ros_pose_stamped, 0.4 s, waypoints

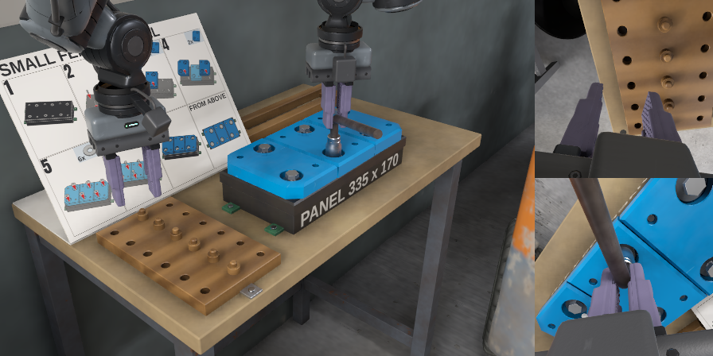R 121 -27 131, 0 1 -100, 62 78 1, 13. L 205 315 112, 0 0 -100, -34 -94 0, 40. Base. Camera -400 700 511, 60 -64 -48, -74 -68 -1
right_pose: {position: {x: 0.1211, y: -0.0270, z: 0.1305}, orientation: {x: -0.331, y: -0.944, z: -0.005, w: 0.001}}
right_gripper: {position: 0.0132}
left_pose: {position: {x: 0.2051, y: 0.3152, z: 0.1120}, orientation: {x: -0.985, y: 0.175, z: 0.000, w: 0.000}}
left_gripper: {position: 0.0399}
base: {forward: 0.0000, left: 0.0000, turn_left: 0.000}

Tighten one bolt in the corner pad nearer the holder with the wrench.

right_pose: {position: {x: 0.1186, y: -0.0145, z: 0.1467}, orientation: {x: -0.301, y: -0.954, z: -0.011, w: -0.002}}
right_gripper: {position: 0.0000}
left_pose: {position: {x: 0.2048, y: 0.3153, z: 0.1120}, orientation: {x: -0.985, y: 0.175, z: 0.000, w: 0.000}}
base: {forward: 0.0000, left: 0.0001, turn_left: 0.000}
